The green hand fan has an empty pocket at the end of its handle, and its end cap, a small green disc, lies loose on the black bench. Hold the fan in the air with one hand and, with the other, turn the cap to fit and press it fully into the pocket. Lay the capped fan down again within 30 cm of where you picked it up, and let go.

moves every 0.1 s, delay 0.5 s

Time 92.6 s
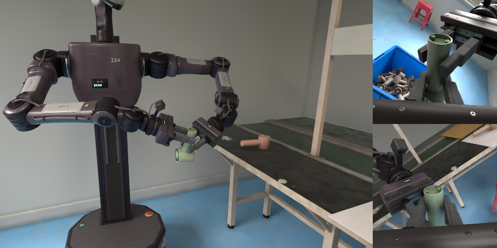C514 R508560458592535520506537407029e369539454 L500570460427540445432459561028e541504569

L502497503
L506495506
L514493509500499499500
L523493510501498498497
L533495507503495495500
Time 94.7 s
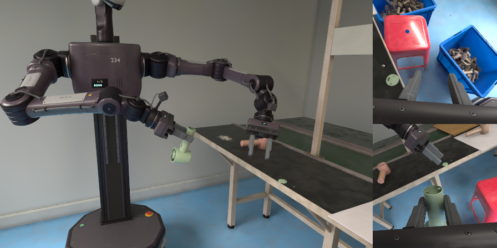C514 R506560459588548507501513401029e370533451 L566576455480578441402487515046e542507561

R497498502494501502500 L502502501500499499500
L498499501
hold
hold
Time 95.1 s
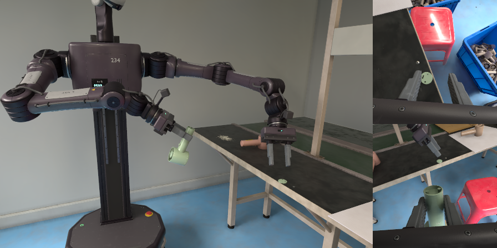C514 R505560460585553497498498400029e371530450 L583583452496584447400497504046e542510550

hold
hold
hold
R499500502
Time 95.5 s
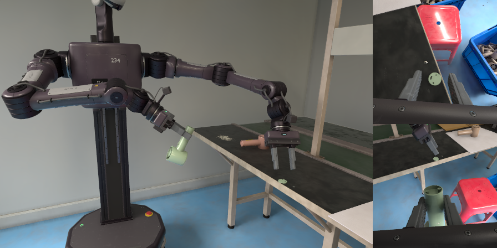C514 R505559460583556492497489401029e373527449 L586585452499585447400500502046e542511548

hold
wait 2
L498500501
L498503500
L498508498
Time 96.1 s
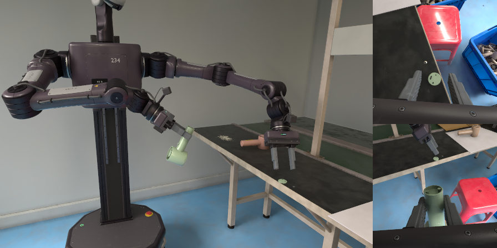C514 R505560461583556492497489401029e373528449 L586585452499585447400500502046e542511548

L498512497
L498515497
L498514498
L497511499
L498508500
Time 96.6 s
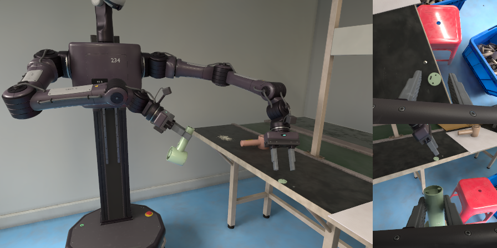C514 R505560461583556492497489401029e373528449 L586587452499585447400500502046e542511548

L499506501
L499503501
L498501500
hold
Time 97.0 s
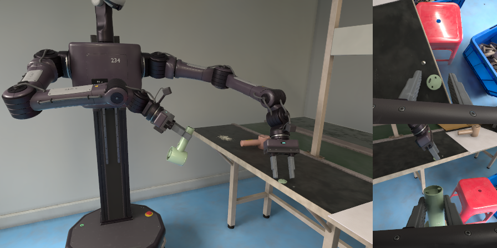C514 R505560460583556492497489401029e373528449 L585593450499585447400500502046e541513545

hold
L498500501500501500479
hold
hold
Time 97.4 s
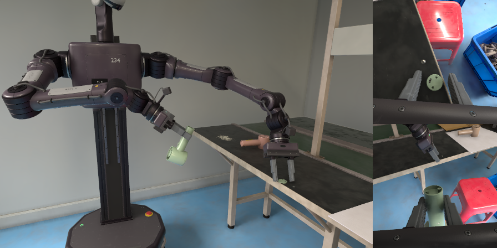C514 R505560461583556492497489401029e373528449 L585596450499585447400500502046e541515544

hold
hold
hold
hold
L499501501
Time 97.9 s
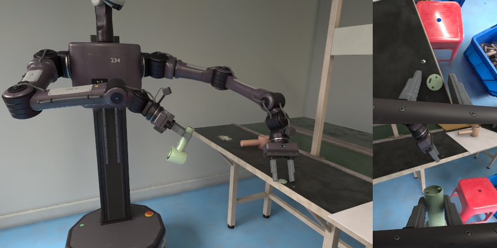C514 R505560461583556492497489401029e373528449 L585596450499585447400500502046e541515545

L499501501501500500496
hold
hold
hold
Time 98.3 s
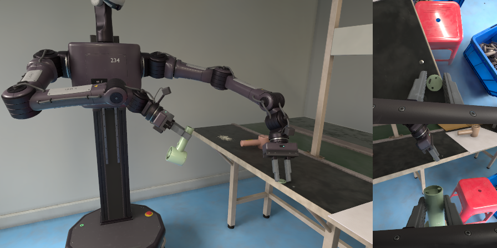C514 R504560460583556492497489401029e373528449 L585596450499585447400500502028e541515544

L498498501
L496493502500499500500
L490483503500498501500
R498498501 L484474505500497502500
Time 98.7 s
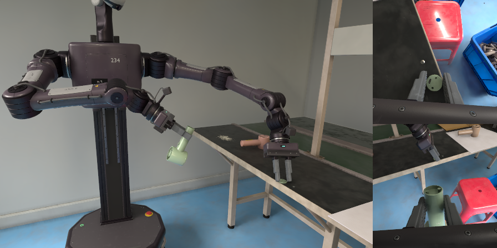C514 R505560461583556492498489401029e373528449 L585596450498585447400499502028e541515544

L476466507500496504500
L468464508500495505500
L462465509500494506500
L459468510500494507500
L458469510500494507500
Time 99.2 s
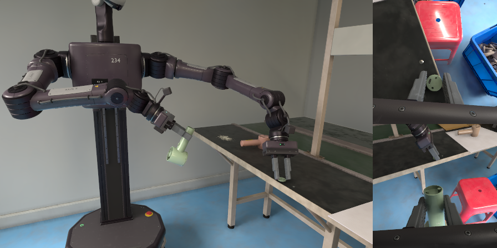C514 R505560460583556492497489401029e373528449 L583593450498585447400499501028e541513547

L457470511500493507500
L456471511500493507500
L456471511500493507500
L456470510500493507500
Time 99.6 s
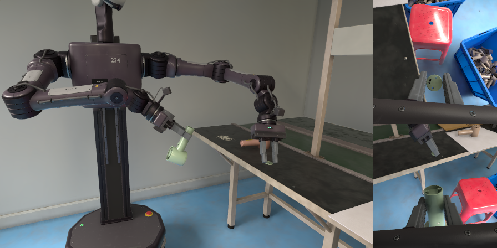C514 R505560460583556492497489401029e373528449 L571578454497585447401492493028e542507558

L456470510500493508500
L456470510500494508500
L456471511500494507500
L456471511501493507500
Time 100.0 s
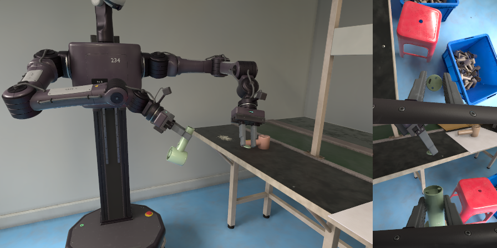C514 R505560460583556492497489401029e373528449 L552565458494584447403482482028e541501569

L457472510501493507500
L461478506500494507500
L467486502500494506500
L476498496500495505500
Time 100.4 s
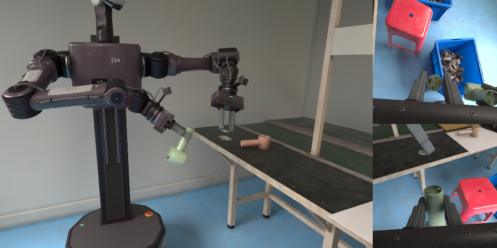C514 R505560460583556492497489401029e373528449 L533552463491583446408472472028e539498575

L484509491500496504500
L490514489500498503500
L495513490500498502500
L497508495
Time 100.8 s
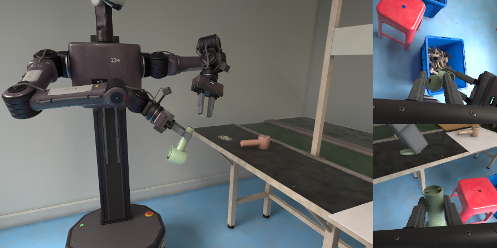C514 R505560461583556492497489401029e373528449 L515541467488583445415463462028e539497576

hold
hold
hold
L499500499
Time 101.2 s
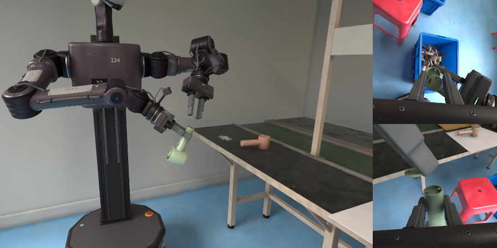C514 R505560460583556492497489401029e373528449 L508544464486582445420458457028e540499571

L499501498
L500503497500501500500
L500504496
L499505496499501499500
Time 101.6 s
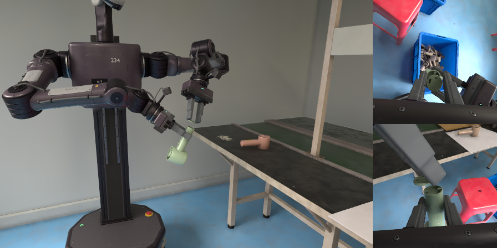C514 R505560461583556492497489401029e373528449 L507546462486582444421457456028e540500570

L498505496
L497504498
L497503499
L497503500
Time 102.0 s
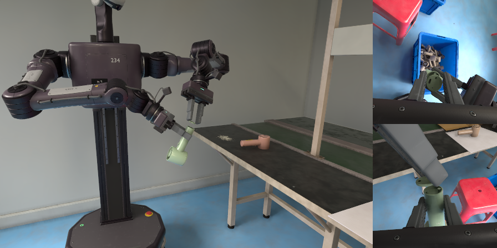C514 R505560460583556492497489401029e373528449 L508547461486582445421457457028e541500569

L497502501500500500510
L498500501500500500509
hold
hold
